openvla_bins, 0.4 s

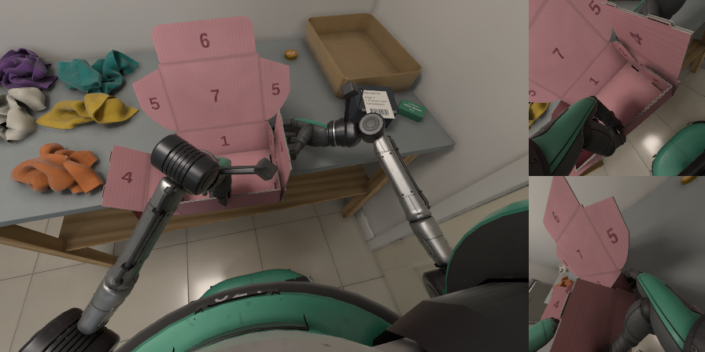R 21 -75 530, -87 50 3, -32 -59 74, 96, tips 14 -25 115, 21 122 113, 4 118 119, -13 117 116, -28 114 95. L -89 46 481, -2 70 72, 2 72 -70, 0, tips 16 -35 124, 21 -48 125, 5 -47 122, -11 -45 120, -28 -49 109. Base. Camera 1285, 2 -50 -86

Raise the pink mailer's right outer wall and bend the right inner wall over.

117 129 126 120 158 163 242 128 147 134 128 118 132 128 122 129 128 125 130 128 127 129 128 128 128 128 128 128 0 128 128 128 128 128 128 128 128 128 128 128 128 128 128 128 128 128 128
